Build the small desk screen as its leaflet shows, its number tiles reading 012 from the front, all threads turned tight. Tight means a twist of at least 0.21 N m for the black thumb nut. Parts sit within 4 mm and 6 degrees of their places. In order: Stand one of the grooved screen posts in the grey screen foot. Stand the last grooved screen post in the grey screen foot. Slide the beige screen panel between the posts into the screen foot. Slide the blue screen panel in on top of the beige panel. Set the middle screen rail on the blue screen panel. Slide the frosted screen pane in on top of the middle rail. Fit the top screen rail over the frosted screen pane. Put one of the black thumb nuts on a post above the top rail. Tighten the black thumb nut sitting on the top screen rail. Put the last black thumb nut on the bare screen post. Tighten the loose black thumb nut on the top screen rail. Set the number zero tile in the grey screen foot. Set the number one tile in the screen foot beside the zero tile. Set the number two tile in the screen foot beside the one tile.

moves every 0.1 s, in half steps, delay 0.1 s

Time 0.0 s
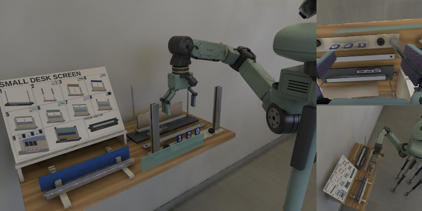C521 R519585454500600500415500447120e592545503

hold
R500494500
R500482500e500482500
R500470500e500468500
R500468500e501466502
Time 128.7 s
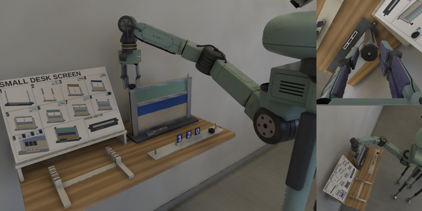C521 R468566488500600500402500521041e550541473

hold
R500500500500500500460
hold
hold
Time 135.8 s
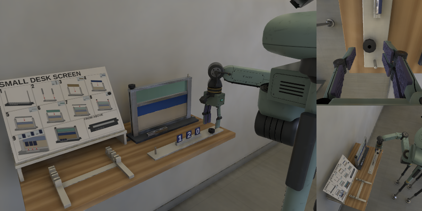C521 R560616492500600500441500580053e646569466

R500514500500500500492
R498524501
R498528501
R500530500
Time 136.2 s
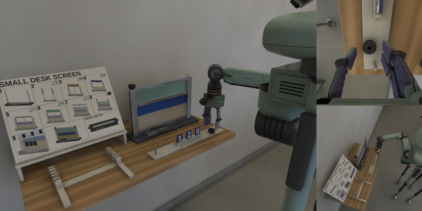C521 R560619492500600500441500580046e646570466

R502528499
R500520500
R500514500
hold
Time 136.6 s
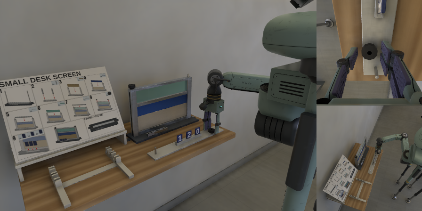C521 R560624492500600500441500580045e646573466

R500502500
hold
hold
R500500500499500498460
R500500500499500498460
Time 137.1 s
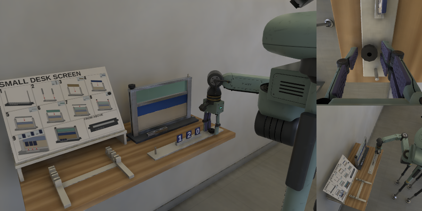C521 R560625492500600500441500580045e647573466

R500500500500500500460
R500500500500500500462
hold
hold
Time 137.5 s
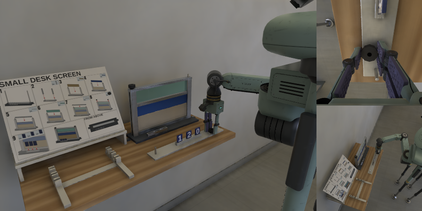C521 R560625492500600500441500580030e646573466

hold
hold
R500494500
R500486500
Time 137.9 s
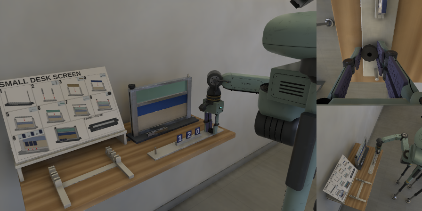C521 R560625492500600500441501580029e646573466

R500468500
R500448500
R498430507500494500500e494446500
R493418517500484500500e489424499
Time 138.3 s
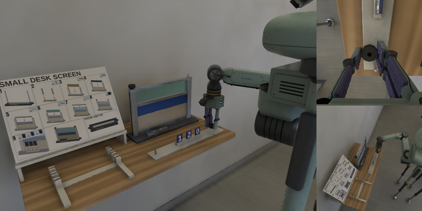C521 R560617492500600500440500580029e646570466

R487412530500472500500e477432508
R482410542498462501500e467428509
R477412552498452501500e459440516
R473412559500446500500e451456523
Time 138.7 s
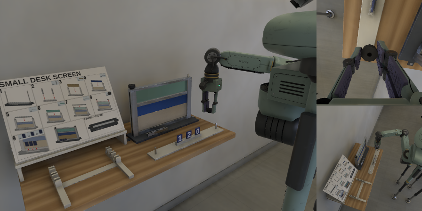C521 R557598499500600499424501565029e641555467

R473414564502442499500
R472412566502440499500
R474412568502438499500e436448517
R473414564502440499500e434444511
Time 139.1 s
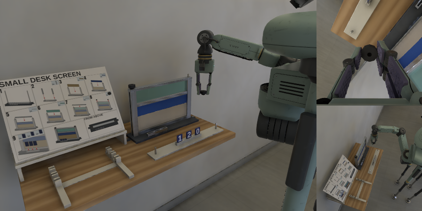C521 R551580512500600499404500528029e629547473

R471418564503442501500e428458518
R469428565503444501500
R466442568502448499500
R463462567502452499500
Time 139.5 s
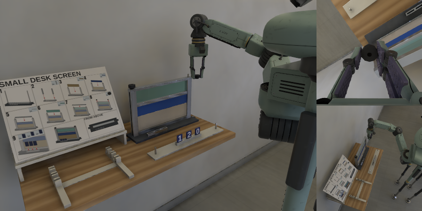C521 R545563525499600499401499487029e614538476

R463482561502460499500
R468498551502470499500
R478508535504482499500
R487510519504490499500
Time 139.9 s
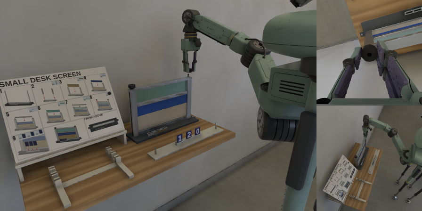C521 R538559536500600499407499462029e597536479

R495510510
hold
hold
hold
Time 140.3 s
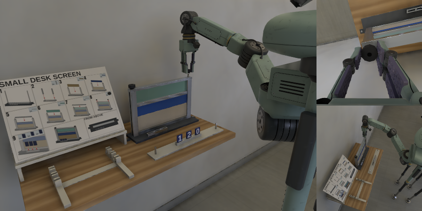C521 R536561538500600500409500459029e594537480

hold
R500502500498500501500
R501504497
R501508497
R500510500
